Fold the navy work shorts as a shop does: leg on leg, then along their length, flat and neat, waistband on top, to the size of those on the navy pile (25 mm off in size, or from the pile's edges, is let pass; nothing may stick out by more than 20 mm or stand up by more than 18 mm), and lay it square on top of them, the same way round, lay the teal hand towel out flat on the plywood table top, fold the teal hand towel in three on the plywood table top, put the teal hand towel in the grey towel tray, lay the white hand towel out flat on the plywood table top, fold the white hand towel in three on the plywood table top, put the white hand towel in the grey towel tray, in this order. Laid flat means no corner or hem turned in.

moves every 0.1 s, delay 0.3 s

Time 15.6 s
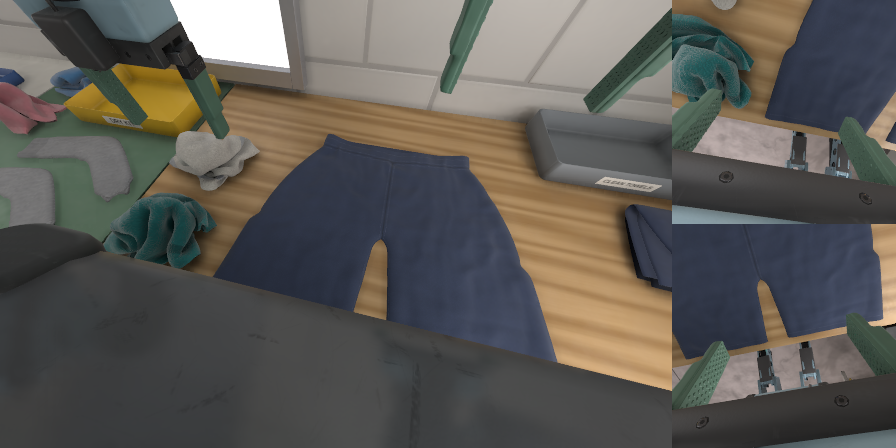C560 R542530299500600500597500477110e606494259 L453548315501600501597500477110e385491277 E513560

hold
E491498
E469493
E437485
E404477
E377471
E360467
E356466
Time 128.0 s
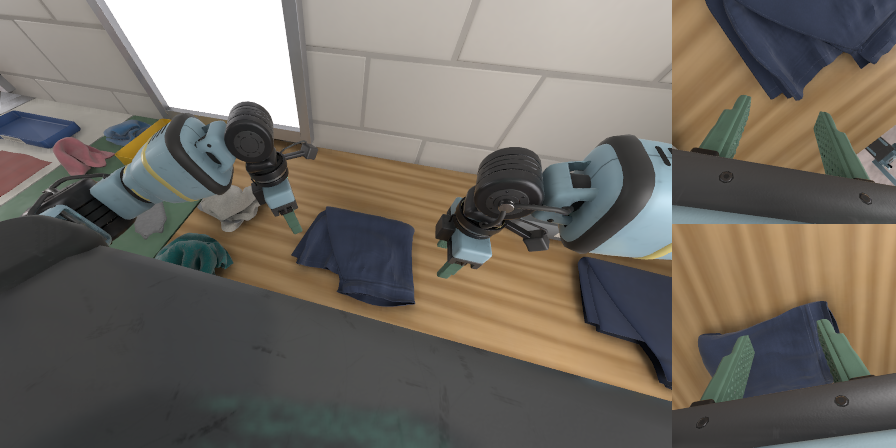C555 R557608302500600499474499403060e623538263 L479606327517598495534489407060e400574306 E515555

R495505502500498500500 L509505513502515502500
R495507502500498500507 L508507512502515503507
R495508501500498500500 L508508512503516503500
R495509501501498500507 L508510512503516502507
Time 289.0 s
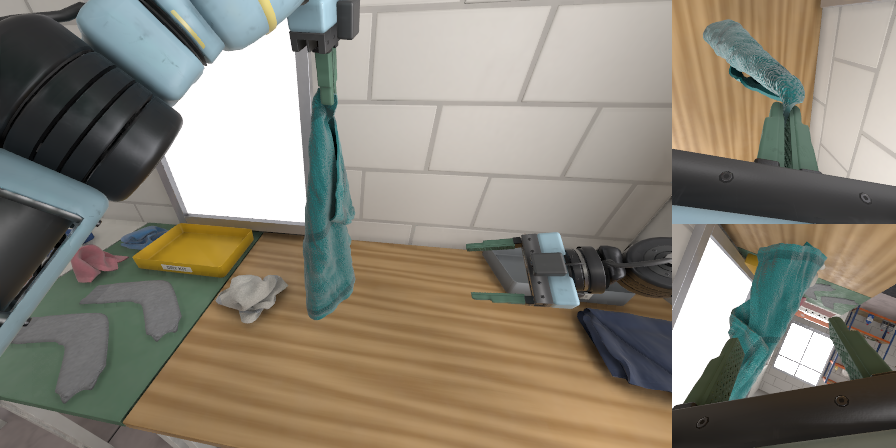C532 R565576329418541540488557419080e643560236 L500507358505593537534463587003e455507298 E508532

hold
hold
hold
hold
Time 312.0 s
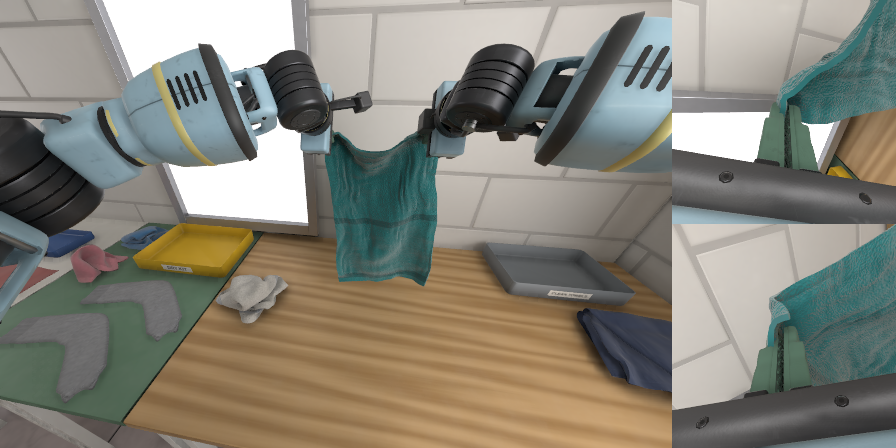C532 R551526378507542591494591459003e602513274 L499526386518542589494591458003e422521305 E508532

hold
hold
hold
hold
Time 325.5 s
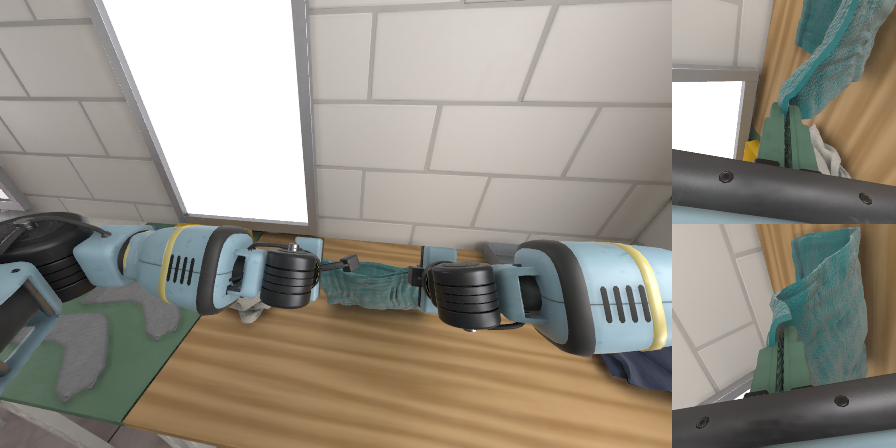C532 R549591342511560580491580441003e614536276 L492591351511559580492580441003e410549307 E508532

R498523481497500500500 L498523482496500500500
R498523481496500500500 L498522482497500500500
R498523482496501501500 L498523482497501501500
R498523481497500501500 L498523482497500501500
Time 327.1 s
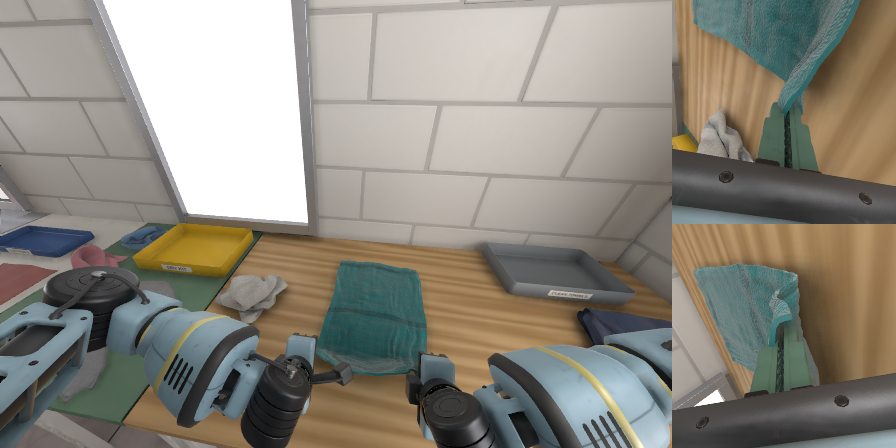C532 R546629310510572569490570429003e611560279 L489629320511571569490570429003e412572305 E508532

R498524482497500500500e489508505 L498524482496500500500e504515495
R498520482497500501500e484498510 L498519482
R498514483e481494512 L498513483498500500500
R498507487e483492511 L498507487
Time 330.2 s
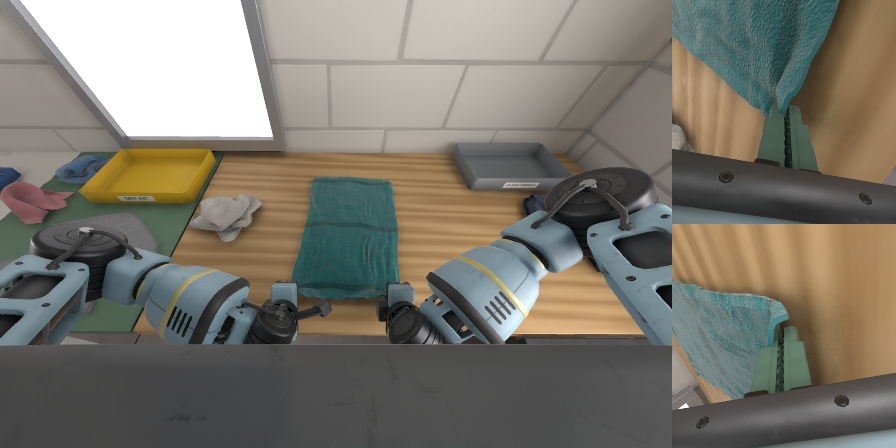C552 R535641303500577564499564423003e593559300 L477641305501577564500564423003e406577292 E500552

R500496504500499500506 L499497505500500500505
R500497504 L499498504
R500498503500500500500 L500498502500500501500
hold
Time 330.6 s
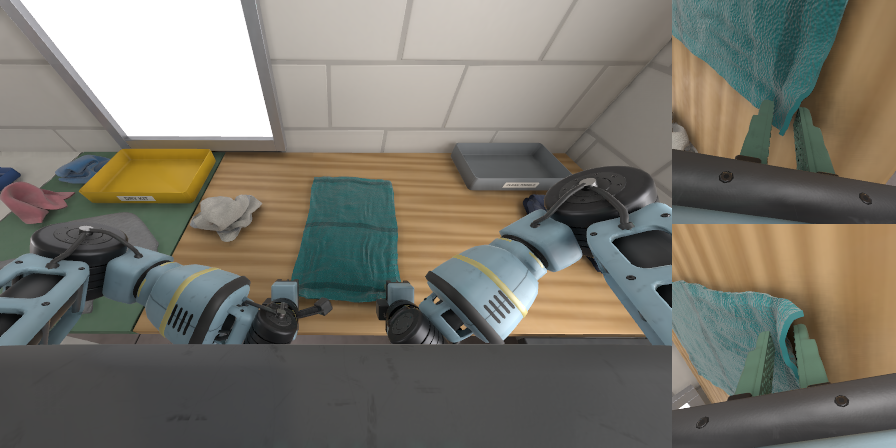C552 R535640304501576564500564424020e593558300 L477640306500577564500564423021e406576292 E500552

hold
hold
R500500491497500500500 L500500492497500500500
R500500483494500500503 L500500483494500499503
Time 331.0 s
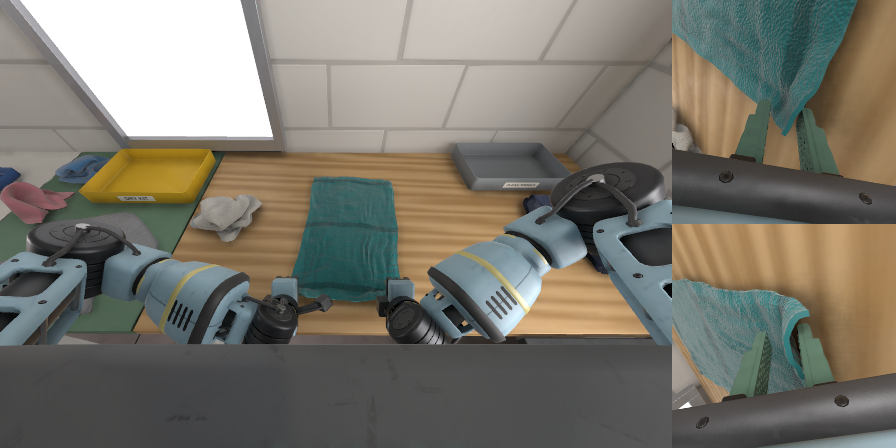C552 R535639305500577564500564423026e594557300 L476639307500577564499564423026e406575293 E500552

R500499479490500500500 L499500479490500499500
R501497480488500500505 L500498480487500500503
R504490484485500500500 L501490486485500500500
R508483490484500500507e518469496 L501483492484500500500e495481506
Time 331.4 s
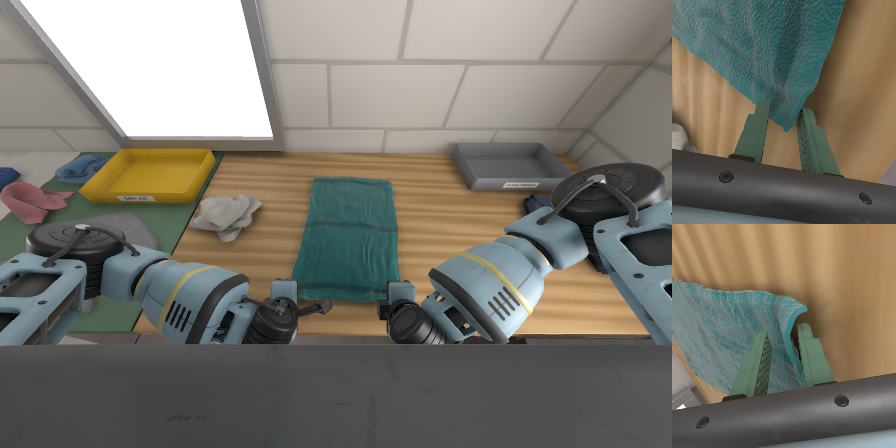C552 R535639302500578562500562422026e594557300 L476639305500578562499562422027e405576292 E500552

R509479495484500500500 L501479497484500500500
R508478497484500500500 L502478499484500500504
R508478501484500500500 L501479503485500501500
R508479504485500501503 L501480506485500501500
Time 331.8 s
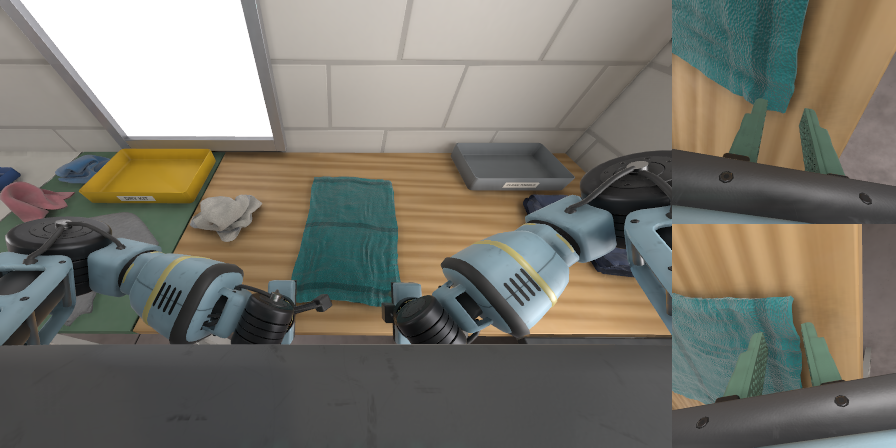C552 R537635295500590543500543410033e599549299 L477635297500590543500543410032e403571293 E500552

R506484505488500501500 L501484507488500500500
R503489504492500500500e505485495 L501489505492500500500
R501494502496501500500e500490498 L500495503496500500500
Re500496499 L500498501
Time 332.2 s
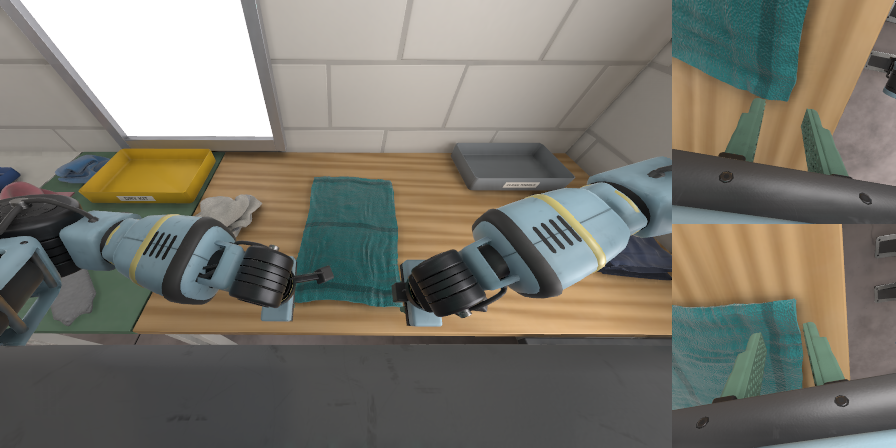C552 R540625295500598522500522402036e608536294 L477626298500598522500522402036e401563295 E500552

hold
hold
R500500501
hold
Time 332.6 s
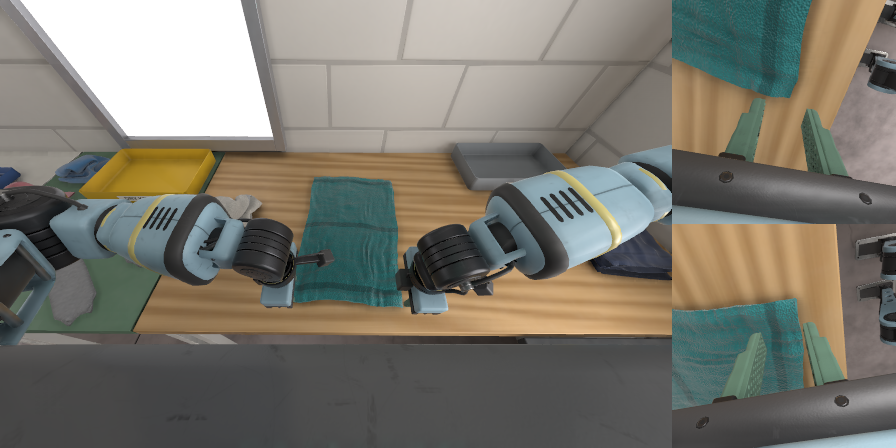C552 R541622296500599515500515401036e610532293 L478623300500599514500514401036e401561295 E500552

hold
hold
R497507500499501500500 L501506501499501500500
R494514500498502500500 L502514501498502500503
R492522501497503500500 L503522501497504500500
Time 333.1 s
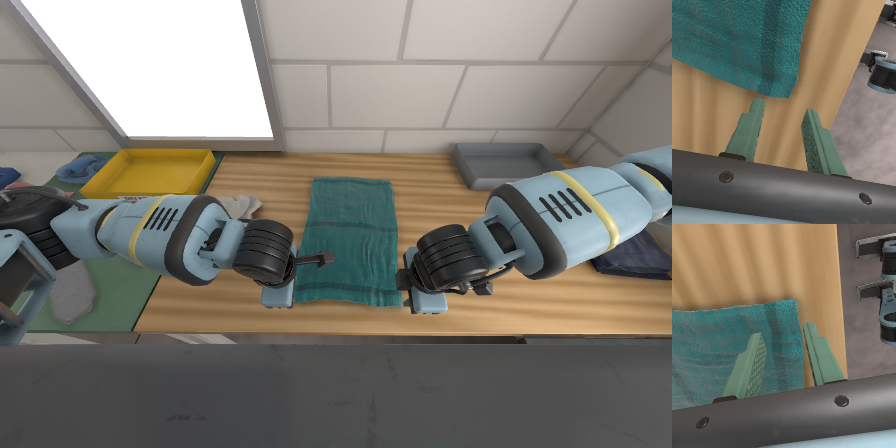C552 R541623296500599515500515401036e610532293 L478623300500599514500514401036e401561295 E500552

R493526502496504500500 L504526501497505500500
R495529501497503500500 L503528501497504500500
R498529500498502500500 L501528501498502500500
R499524500e494515504 L500523501
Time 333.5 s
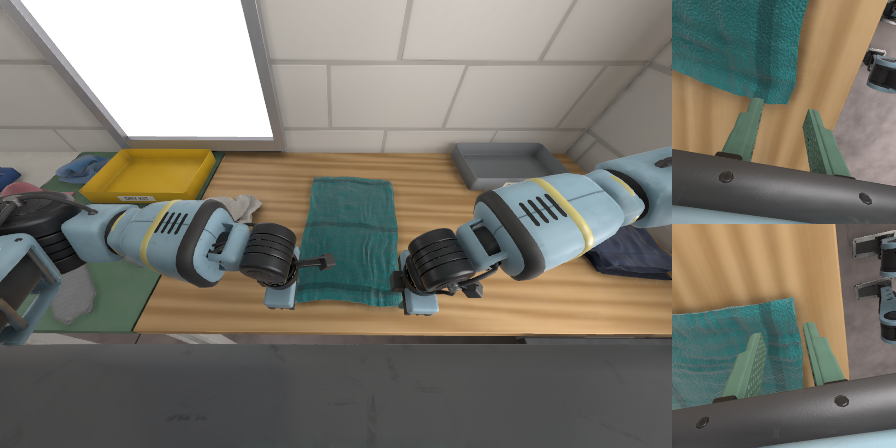C552 R539628296500599512497512401036e607536295 L478628300500599512496512401039e402564295 E500552

R500516500e496509503 L500516501e502505500
R501508500e498504501 L500508500
hold
R500500500
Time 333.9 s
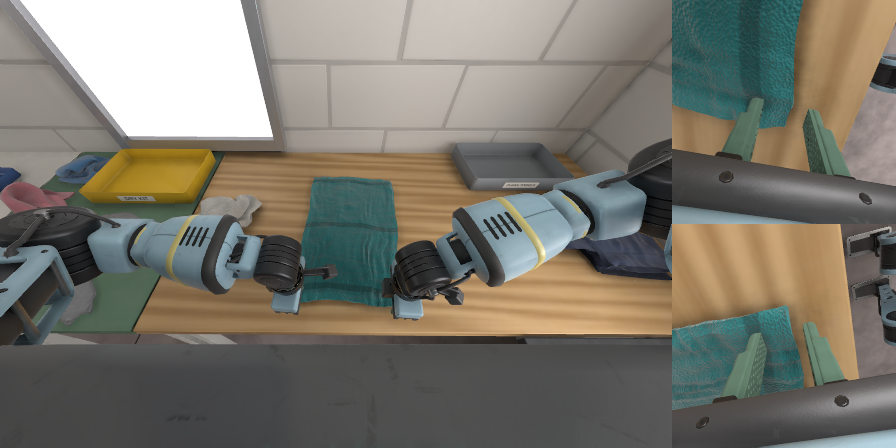C552 R538640296501600508494508401036e603544297 L479639301501600508493509401039e403569294 E500552

hold
hold
hold
R500501500 L500501500
R500502500 L500502500
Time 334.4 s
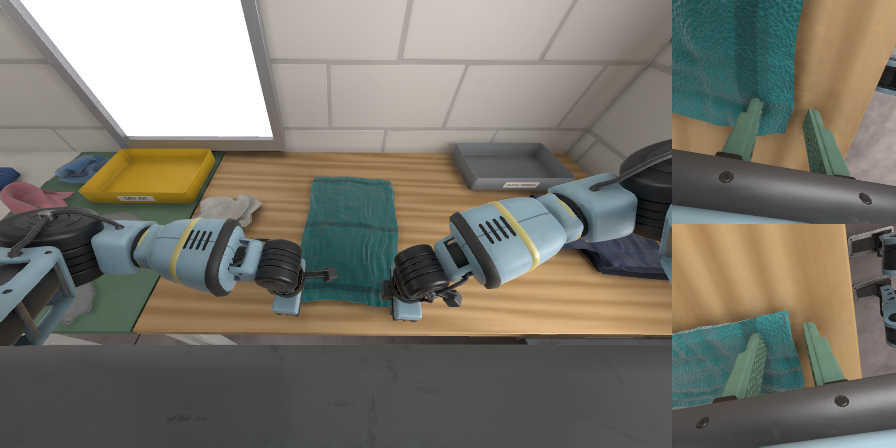C552 R538641296501600508494508401036e603545297 L479641300501600509493509401039e404569294 E500552

R500503500 L500503500
hold
R500502500 L500502500
R500503501 L500503501
R500503501 L500503501
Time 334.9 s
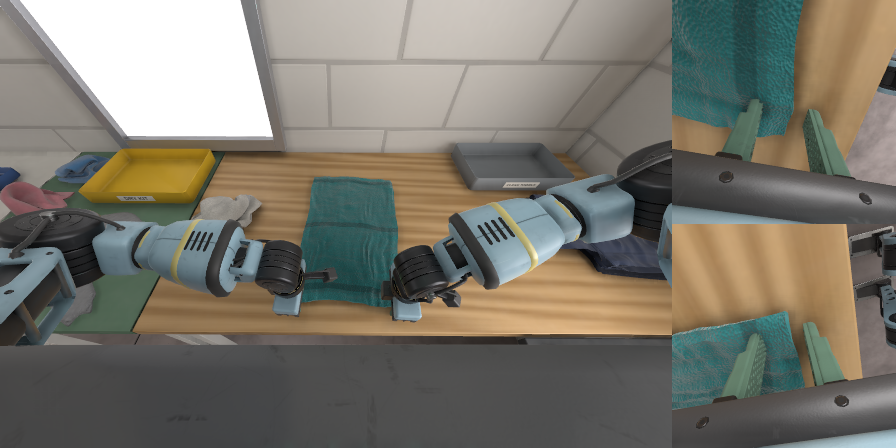C552 R538642296501600508494508401036e603546297 L479642300501600509493509401039e404570294 E500552

R500503500 L500503500
R500503500 L500503500
R501503500
R501503501500501500497 L500503501500500500495
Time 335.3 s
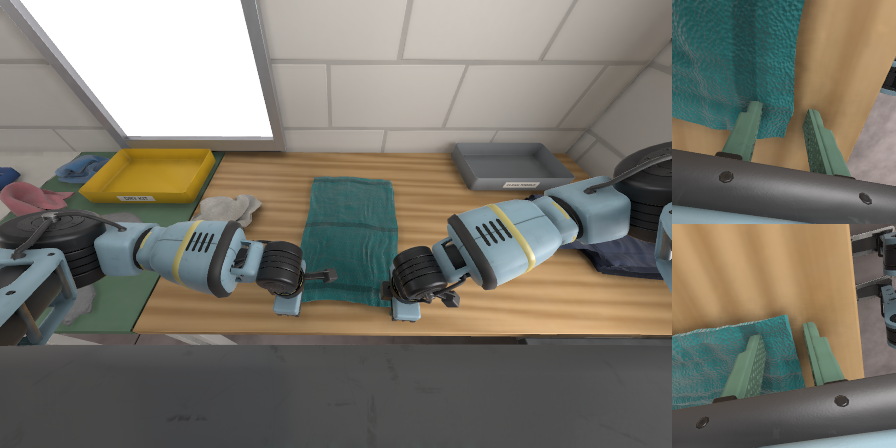C552 R538643297501600508494508401036e603546298 L479643301501600509493509401039e404570294 E500552

L500502501
R501503503500500500496 L501502503500500500496
R501502504 L501502504
R501502504500500499496 L500502504500500500496
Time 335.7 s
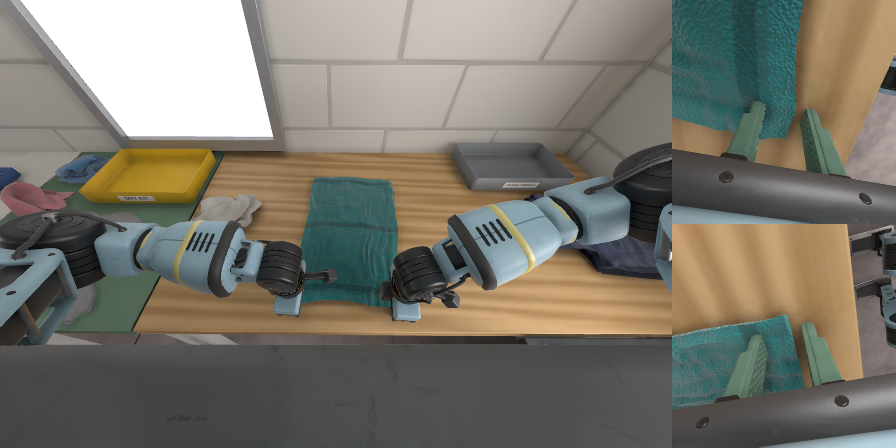C552 R538643297500600508493508401033e603547298 L479643301501600508492508401034e404570294 E500552

R500502503 L500502503
R500502503500500500496 L500502502500500500495
L500502503
R501502502500500500496 L500502503500500500495
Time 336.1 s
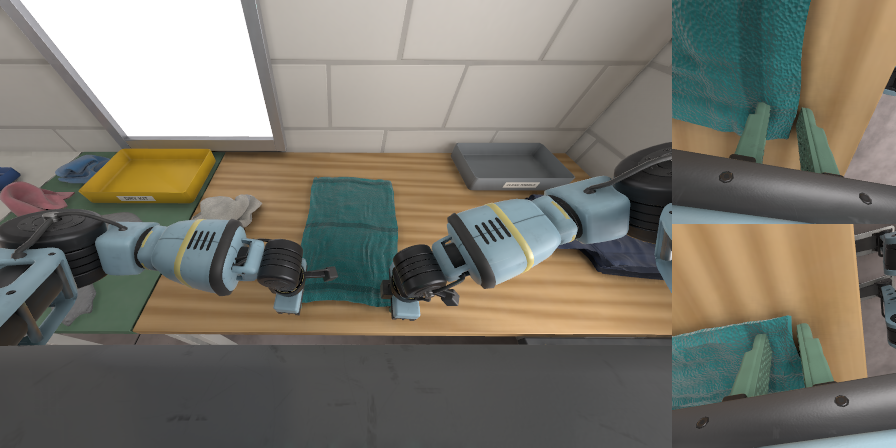C552 R538643298501600508493508401025e603547298 L479643302501600508492508401026e404570294 E500552

R501502503
R501502503500500500495 L499503502500500500496
R501503503 L499502503
R501503503500501500494 L499502503500500501494
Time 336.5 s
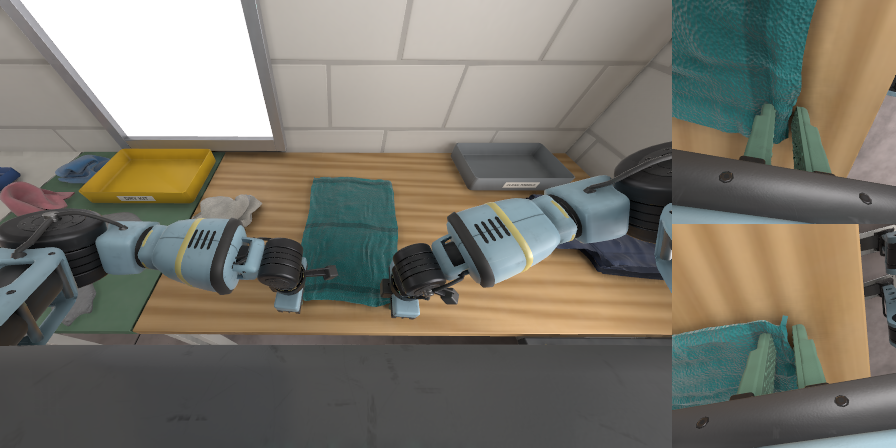C552 R538643298501600508494509401018e603546298 L479643303501600509492509401017e404570294 E500552

R501502505500501500494 L500503505500500501494
R501503504 L500503504
hold
R501502502 L499502502
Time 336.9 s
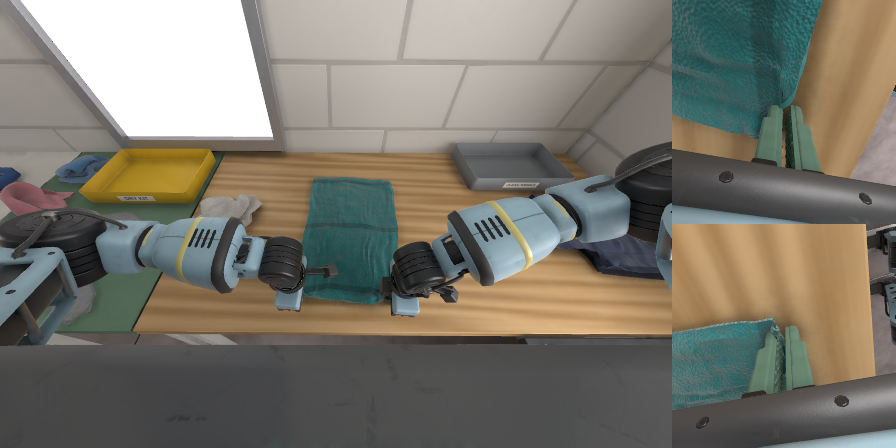C552 R538643300500600509493509401005e603546298 L479643304501600509492509401005e404570294 E500552

hold
hold
hold
R501502501 L499502501
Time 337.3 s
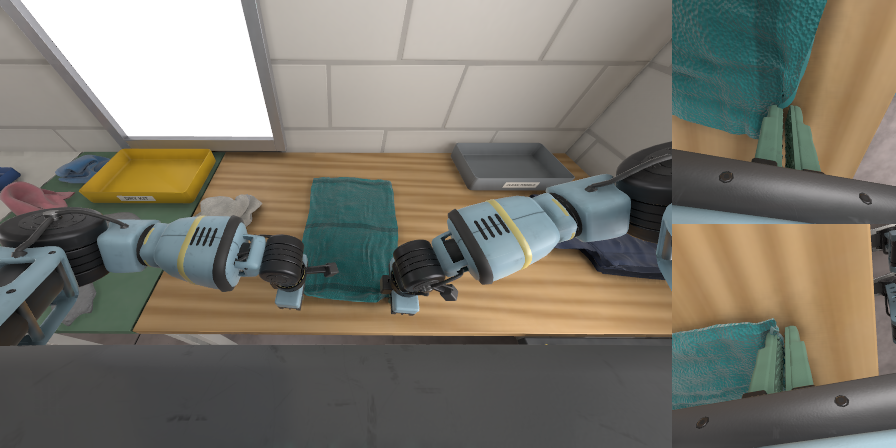C552 R538643300500600509493509401005e603546298 L480643304501600509492509401005e404570294 E500552

R501501501 L499501502499499500500
R501500502
R501499502499500499500 L499500501
L499500501
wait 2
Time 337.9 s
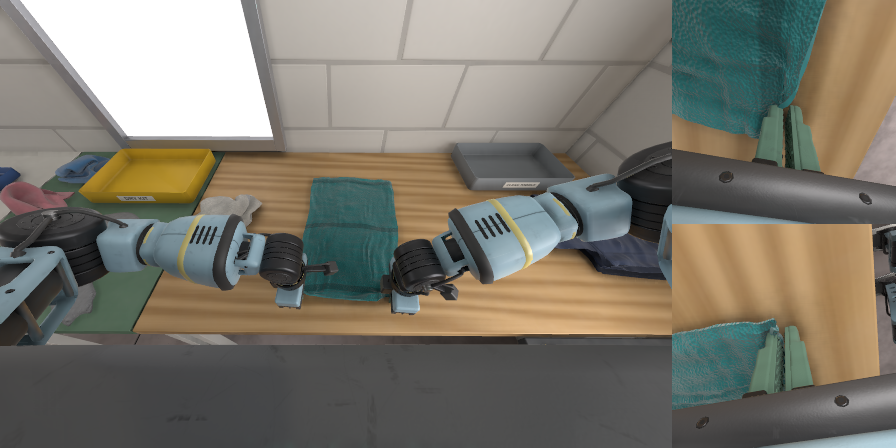C552 R538643301500600509493509401004e603546297 L479643305501600508493508401005e404570294 E500552

hold
R499495500499500501500 L500496501498500500500
R499489501497500501500 L500490501497500501500
R499483503495500501500 L501483503495500501500
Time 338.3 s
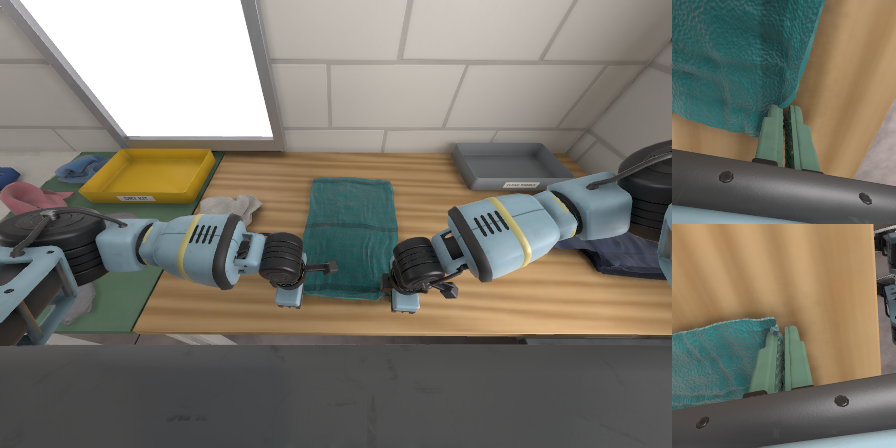C552 R538643301501600508493508401004e603546298 L479642305501600508493508401005e404570294 E500552

R500480505493500501500 L501480505494500501500
R500479507493500501500 L500479507493500501500
R500480508492500501500 L501479508492500500500
R501481509492500500500e500488499 L501480510492500500500
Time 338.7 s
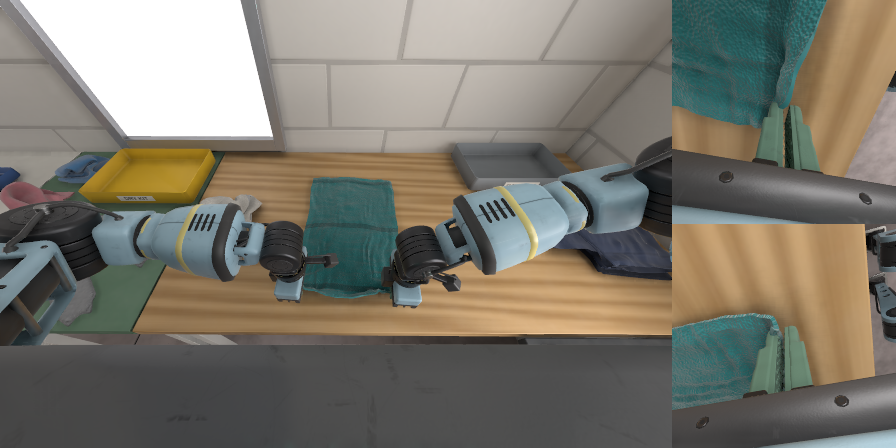C552 R538638301500600504493504400004e604543297 L479638305500600504493504400004e404567295 E500552

R501481512493500500500e500489499 L501482511492500501495
R500485510494500501500e500493499 L501486511494500501500
R501491507495500501500 L501491508496500500500
R501495504 L500495504498500500500
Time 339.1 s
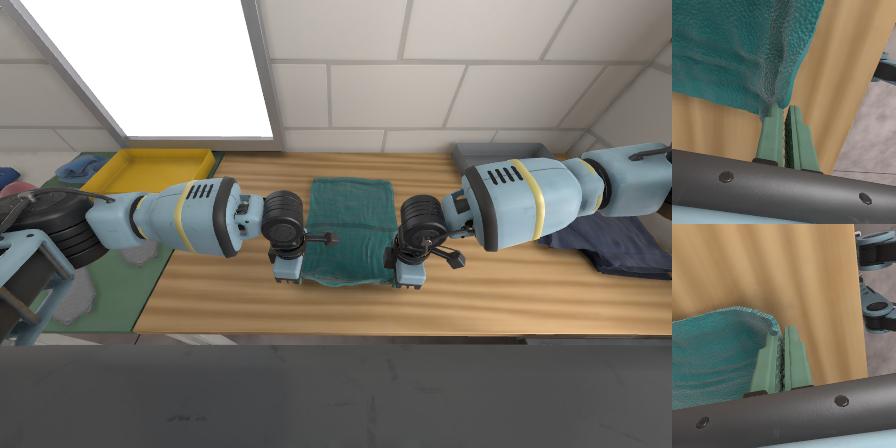C552 R538628306499600492493492401004e606537296 L480628310499600492493491401004e405563297 E500552

hold
hold
hold
hold
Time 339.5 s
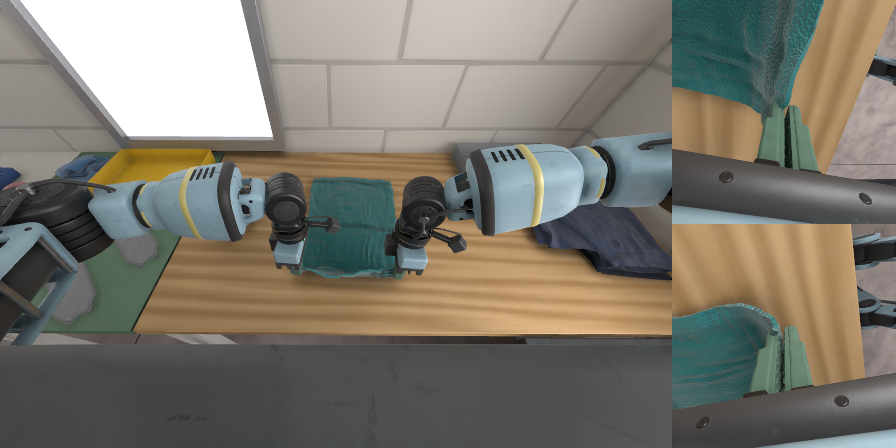C552 R539625308498599486493486401004e606536296 L480625312499599486493486401003e407561298 E500552

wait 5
B503500500
B513499500
B527498500
B541497501
B551496501
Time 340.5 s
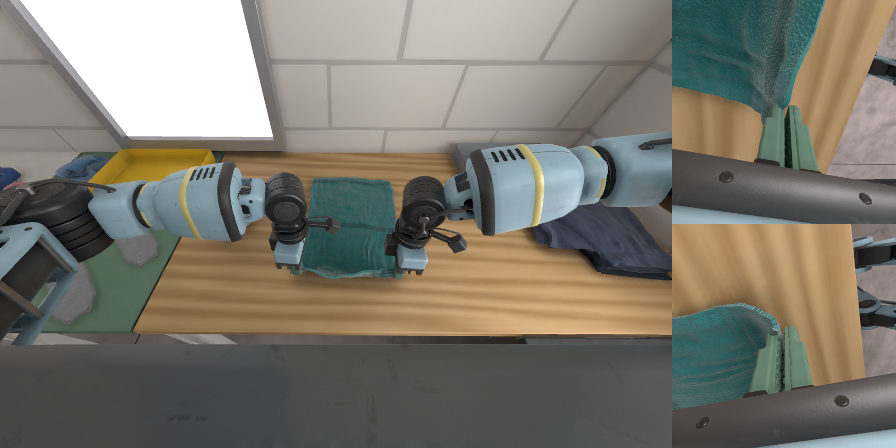C552 R539625308499599487493486401004e606536296 L480625312499599487493486401003e407561299 E500552

B559496501
B562496501
B561496501
B557496501
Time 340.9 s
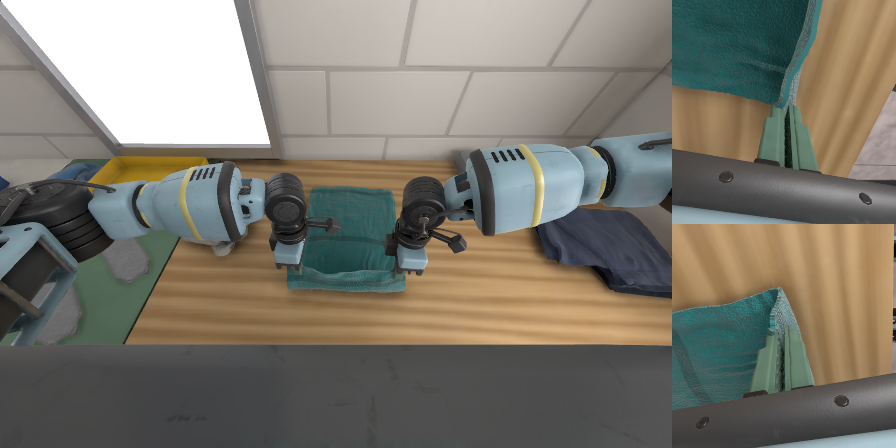C552 R539625308499599487493487401004e606536296 L480625312499599487493487401003e407561298 E500552

B549496500
B538497500
B526498500
R499499497 B512499501
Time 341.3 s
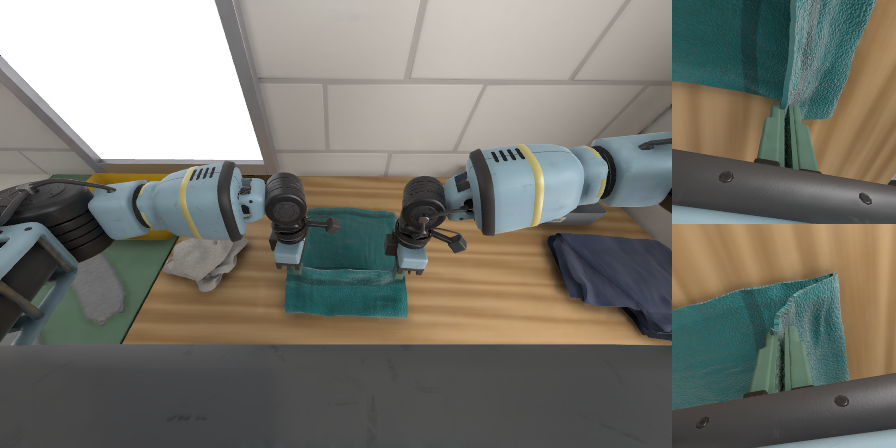C552 R539625308499599486493486401004e606536295 L480625312499599486493486401003e407561298 E500552

hold
hold
hold
hold
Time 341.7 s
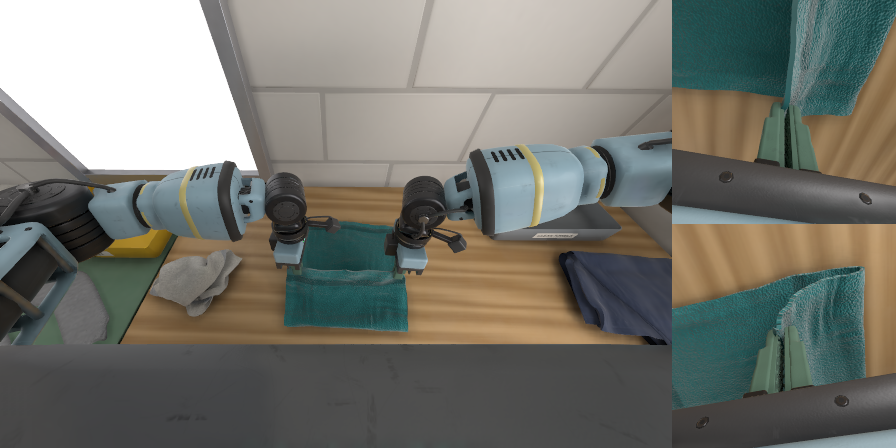C552 R538625308499599486493486401004e606536295 L480625312499599486493486401003e407560297 E500552

hold
hold
hold
hold
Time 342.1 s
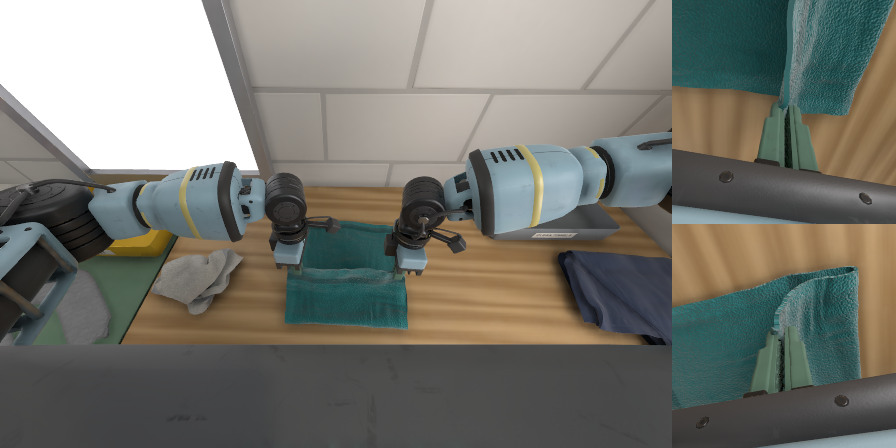C552 R538625308499599486493486401004e606536296 L480625312499599486493486401003e407561298 E500552

R502504502496500500500 L501504502496500500500
R503508505492500500500 L501508505492500500500
R504512508489500501500 L502512507488500501500
R504514508486500501500 L502514509486501501500
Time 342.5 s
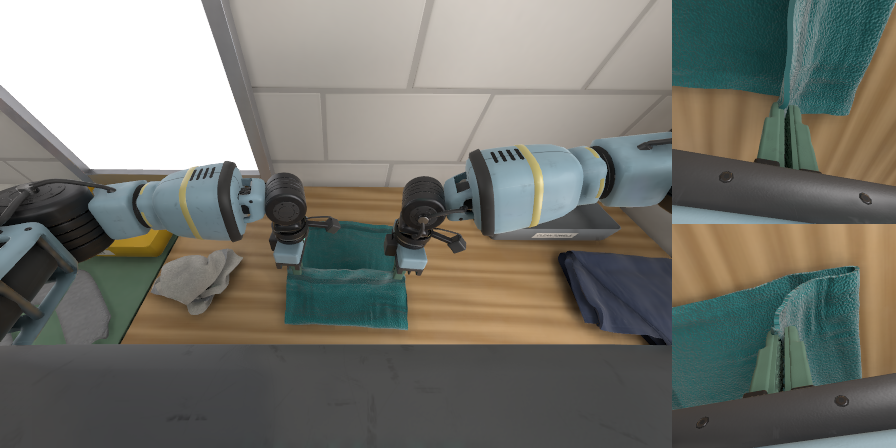C552 R538625308499599486493486401004e606536296 L480625312499599486493486401003e407561298 E500552

R503516508485501501500 L502516509485501501500
R502517508484501501495 L501516509485500502500
R501517508484500501500 L501517508485500502500
R501516507485500502500 L501516507485500501500
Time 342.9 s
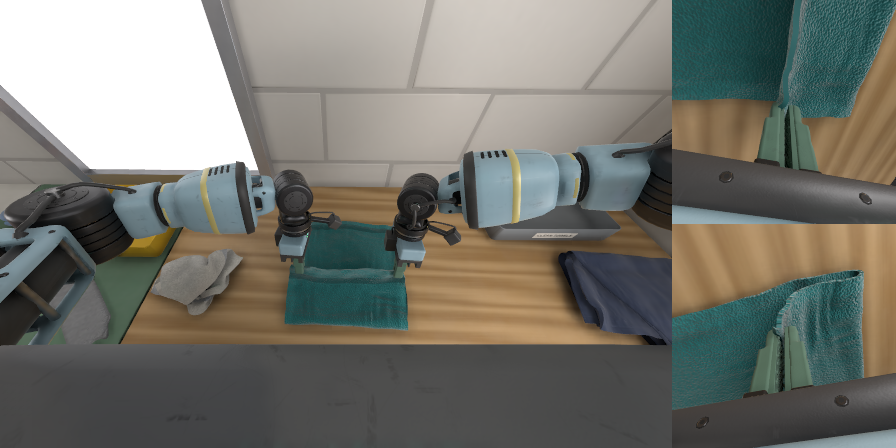C552 R540630311498596471493471405004e604542297 L480630315498596471492471405003e413564299 E500552

R501513505488500501500 L500513505487500501500
R500509503492500501500 L500509503491500501500
R499504501496500501500
R500502500498500500500
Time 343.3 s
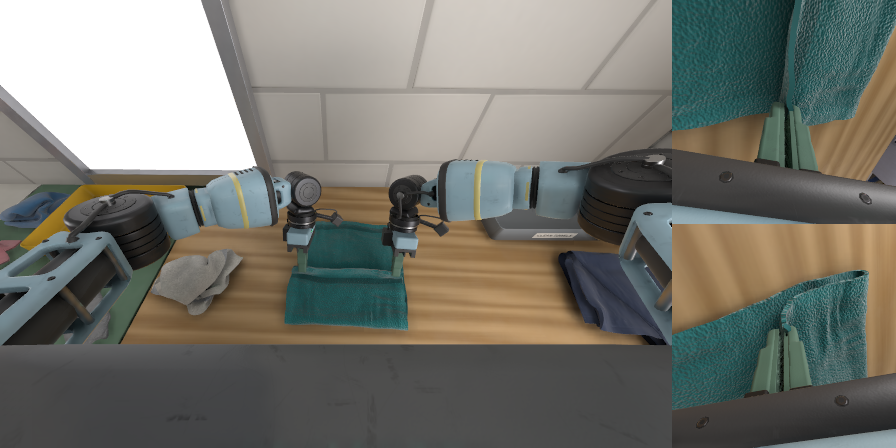C552 R541637314496586450493450414003e597552300 L481637318496586450493450414003e424570301 E500552

L500500500500500500500
hold
hold
hold
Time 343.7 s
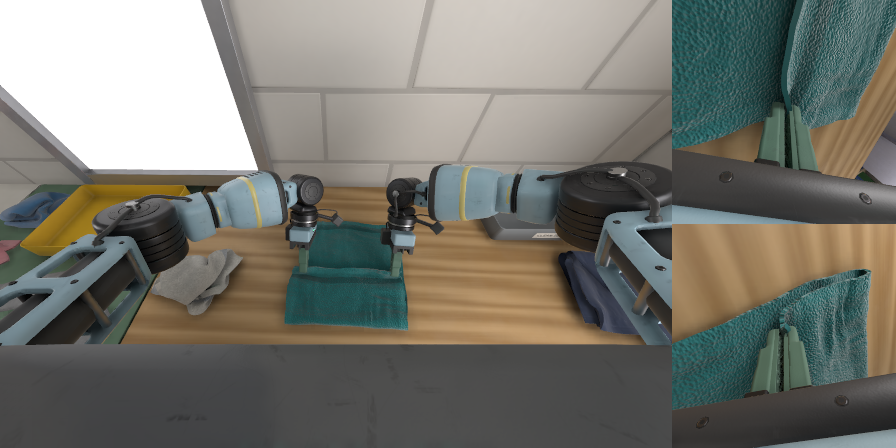C552 R541639315495582443493443418003e593556301 L481639319495582443493443418003e429572301 E500552

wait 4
R500500502 L500500501
R501500504 L500500504
R500500504499500500500 L501500505
R500500504 L501500505
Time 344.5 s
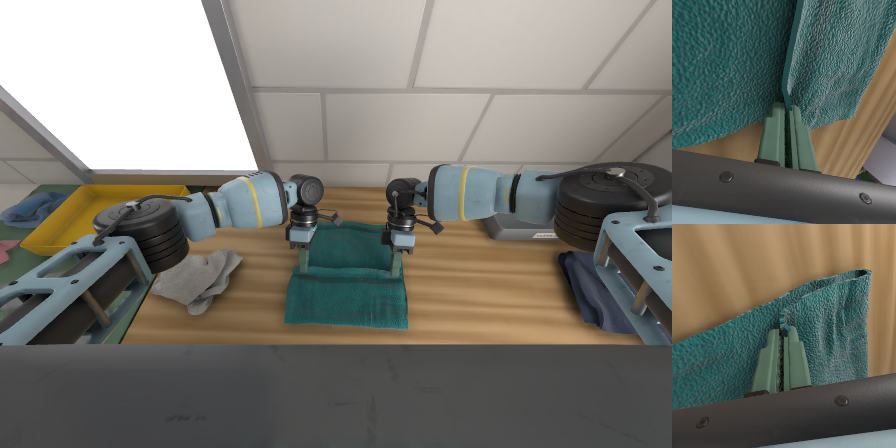C552 R541639315495582443493443418003e593556301 L481639319495582443493443418003e429572301 E500552

R500500503 L500500503
hold
hold
hold
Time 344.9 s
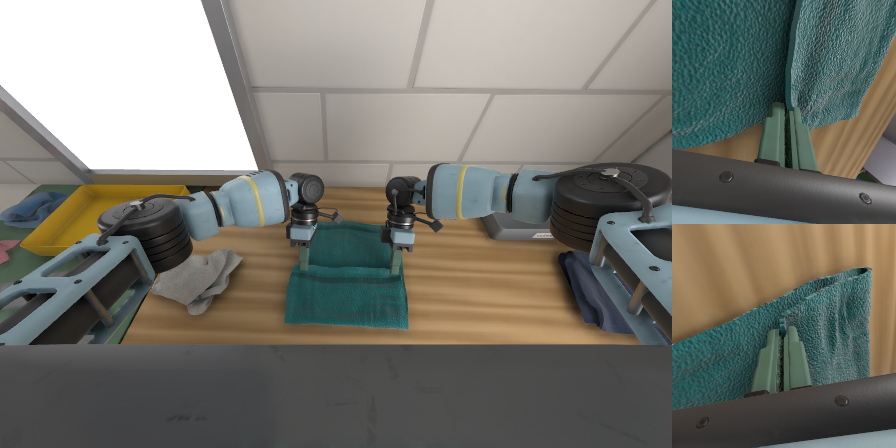C552 R541639317496582443493442419003e592557301 L481639321495582443493443418003e431572301 E500552

R500499499500500500510 L500500499500500500510
R500499498500500500518 L500499498499500500518
R500498497 L500498497
R500497496500500500507 L500497497500500500507
R500497496 L500497497
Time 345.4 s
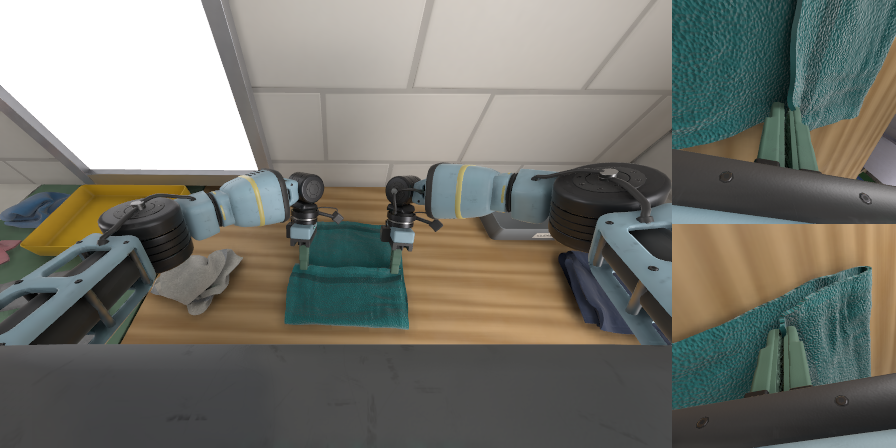C552 R541639317496582443493442418005e592557301 L481639321495582443493443418005e431572301 E500552

L500498498
R500500499
R500500499
hold
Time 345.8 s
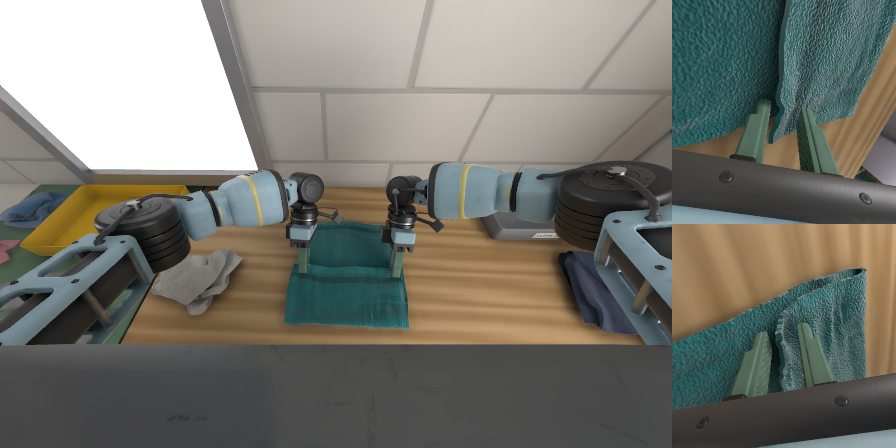C552 R541638316495582443493443418026e593556301 L481638320495582443493443418026e429572301 E500552

hold
hold
R500500502504500500500 L500500502504500500500
R500501505508500500500 L500501504508500499500
R501501510513500499500e507486499 L500501508512500499500e487491501
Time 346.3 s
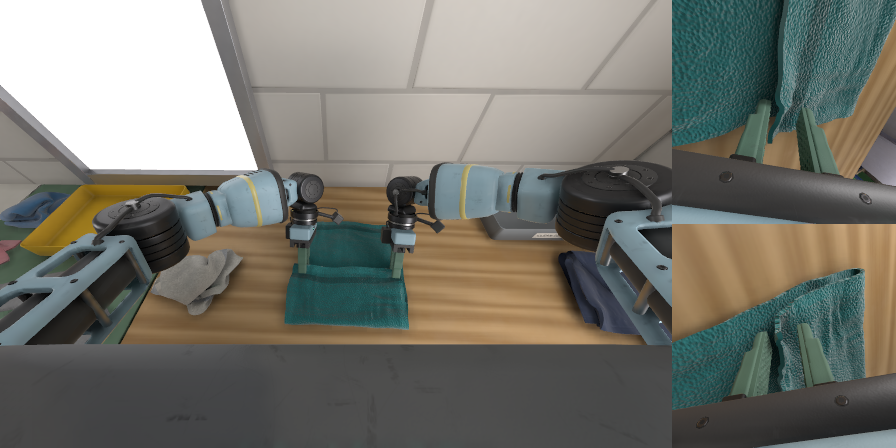C552 R541638315495582443493443418026e593556301 L481638320495582443493443418026e429572301 E500552

R501501513516500498500 L500501512515499499500
R501500517517500499500 L501501517517500499500
R502501519516500499503 L501501519517500498503
R502498522515500499500 L502499522515500498500
